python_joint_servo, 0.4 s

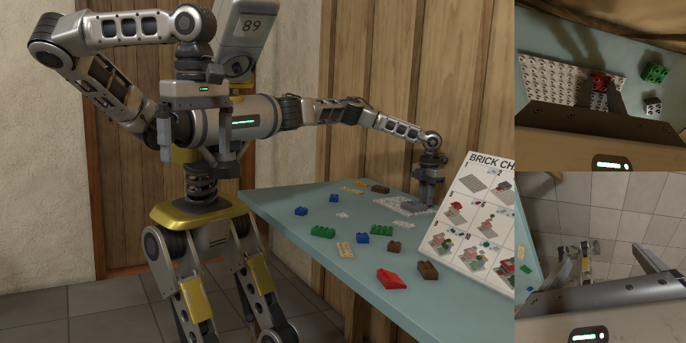R joints -13 129 31 103 -51 92 -151, 369 -321 344, 0 0 -100, 0 -100 0, 110. L joints 101 93 -123 61 -80 71 -143, 265 691 33, 0 0 -100, 95 -33 0, 25. Torso joints 349. Base. Camera 1036 -780 497, -72 65 -23, 67 74 1
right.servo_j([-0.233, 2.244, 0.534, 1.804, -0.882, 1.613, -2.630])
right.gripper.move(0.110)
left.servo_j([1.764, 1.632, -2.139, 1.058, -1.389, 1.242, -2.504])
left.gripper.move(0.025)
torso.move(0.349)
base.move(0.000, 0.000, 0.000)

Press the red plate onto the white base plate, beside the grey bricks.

right.servo_j([-0.239, 2.253, 0.538, 1.801, -0.878, 1.611, -2.628])
left.servo_j([1.709, 1.588, -2.199, 1.014, -1.295, 1.163, -2.535])
left.gripper.move(0.000)
